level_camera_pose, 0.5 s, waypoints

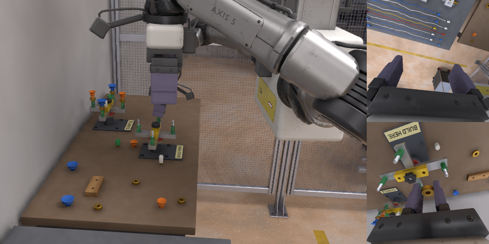R -69 545 1337, -17 99 1, -12 -1 -99, 24. L -24 205 618, 0 100 0, -4 0 100, 94. Base. Camera 1592, 1 40 92, 100 -4 0
R483636584483599501488499401024 L494551405500600500496500600094 B500500500

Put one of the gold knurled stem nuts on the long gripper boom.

R481639617483598497516500401000
